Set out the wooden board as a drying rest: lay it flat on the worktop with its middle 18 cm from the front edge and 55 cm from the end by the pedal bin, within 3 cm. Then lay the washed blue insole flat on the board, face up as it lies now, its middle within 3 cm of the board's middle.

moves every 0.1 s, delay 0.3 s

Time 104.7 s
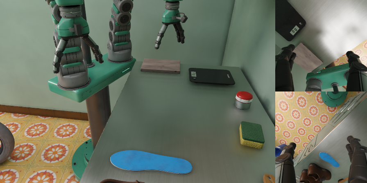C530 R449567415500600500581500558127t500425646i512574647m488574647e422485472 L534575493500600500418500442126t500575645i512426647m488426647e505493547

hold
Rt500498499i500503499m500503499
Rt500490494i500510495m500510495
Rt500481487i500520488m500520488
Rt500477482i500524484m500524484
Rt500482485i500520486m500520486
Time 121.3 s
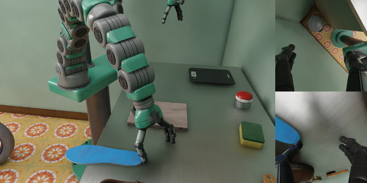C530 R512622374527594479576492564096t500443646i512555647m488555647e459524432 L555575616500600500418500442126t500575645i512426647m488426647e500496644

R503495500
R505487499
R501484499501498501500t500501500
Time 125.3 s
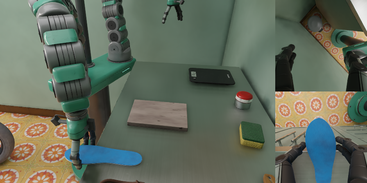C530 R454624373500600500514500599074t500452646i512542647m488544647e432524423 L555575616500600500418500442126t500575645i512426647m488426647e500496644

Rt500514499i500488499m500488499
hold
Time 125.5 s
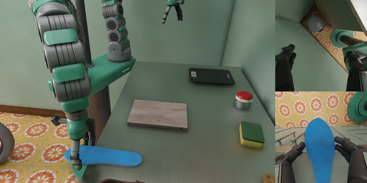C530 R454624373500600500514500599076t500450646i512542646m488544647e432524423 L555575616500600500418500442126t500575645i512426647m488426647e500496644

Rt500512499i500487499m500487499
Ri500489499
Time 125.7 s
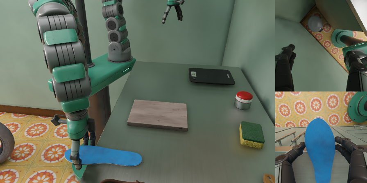C530 R454624373500600500514500599072t500453646i512540647m488542647e432524423 L555575616500600500418500442126t500575645i512426647m488426647e500496644

hold
Rt500512499m500491499
hold
R500497500
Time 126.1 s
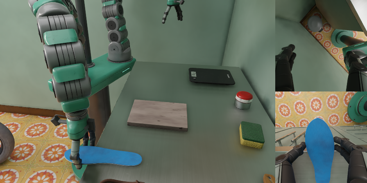C530 R454624373500600500514500599067t500454645i512537647m488539647e432524423 L555575616500600500418500442126t500575645i512426647m488426647e500496644

R500491500
R503482502t500513499i500489499m500489499
R507473507
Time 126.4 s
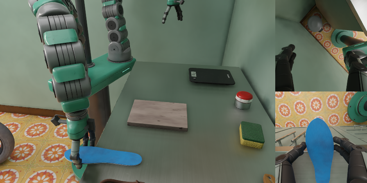C530 R454624373500600500514500599066t500455645i512537646m488539647e432523423 L555575616500600500418500442126t500575645i512426647m488426647e500496644

R514474516
R523484526501500501500
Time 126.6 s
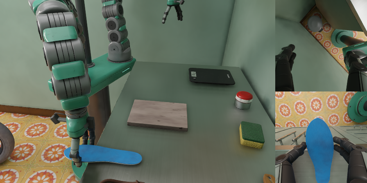C530 R455620373500600500514500599065t500455645i512536646m488539647e432521425 L555575616500600500418500442126t500575645i512426647m488426647e500496644

R532493533
R536497537500501501500
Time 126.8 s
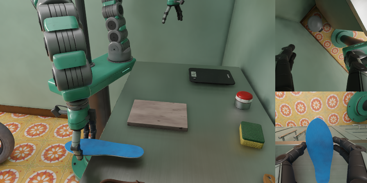C530 R457614376500600500514500599064t500455645i512535647m488538647e433517428 L555575616500600500418500442126t500575645i512426647m488426647e500496644

R536499539
R537500539e527491524
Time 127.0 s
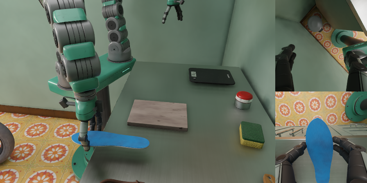C530 R464613383499600500514500599064t500456645i512535647m488537647e437515433 L555575616500600500418500442126t500575645i512426647m488426647e500496644

R537500538501501500500
R537501539
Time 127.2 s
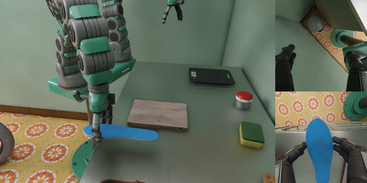C530 R472612392498600499515501599064t500456645i512535647m488537647e442512438 L555575616500600500418500442126t500575645i512426647m488426647e500496644

R537500539501501500500
R537499538
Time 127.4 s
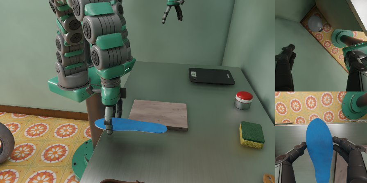C530 R480613400498600500516501599064t500456645i512535647m488537647e448511444 L555575616500600500418500442126t500575645i512426647m488426647e500496644

R536499537
R533500535
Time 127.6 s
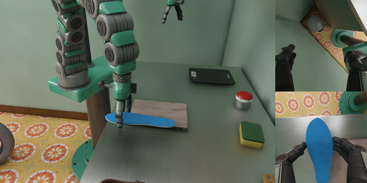C530 R488613408498600500517501599064t500456645i512535647m488537647e454509449 L555575616500600500418500442126t500575645i512426647m488426647e500496644

R526504528501501500500
R516509518
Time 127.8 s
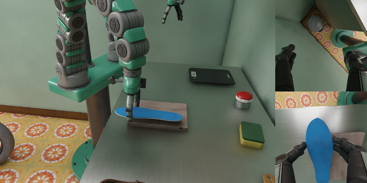C530 R496612416498600500517501599064t500456645i512535647m488537647e459509455 L555575616500600500418500442126t500575645i512426647m488426647e500496644

R508513509
R503513503500500500500
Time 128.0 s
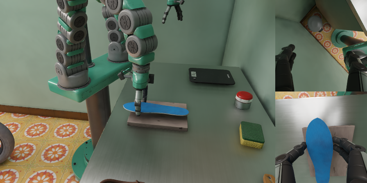C530 R502613423498600500517500598063t500456645i512535647m488537647e464509459 L555575616500600500418500442126t500575645i512426647m488426647e500496644

R501510501
hold
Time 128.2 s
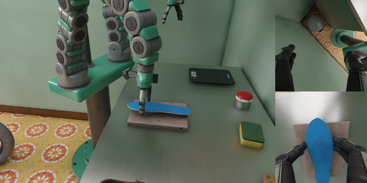C530 R503616425497600501518500598063t500456645i512535647m488537647e466510459 L555575616500600500418500442126t500575645i512426647m488426647e500496644

hold
hold
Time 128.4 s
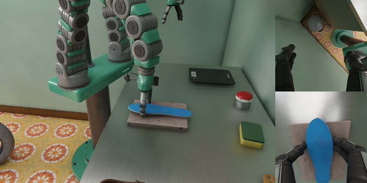C530 R504618426497600500518500598063t500456645i512535647m488537646e467511459 L555575616500600500418500442126t500575645i512426647m488426647e500496644

R500500499t500507500i500496500m500496500
R500499499t500499500i500500501m500500501
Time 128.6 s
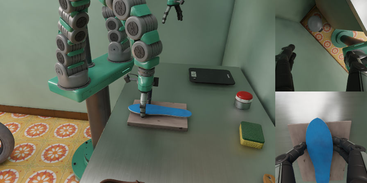C530 R504618426497600501518500598063t500456645i512535647m488537646e467511459 L555575616500600500418500442126t500575645i512426647m488426647e500496644

Ri500501500m500501500
R500497500t500498500i500501500m500501500
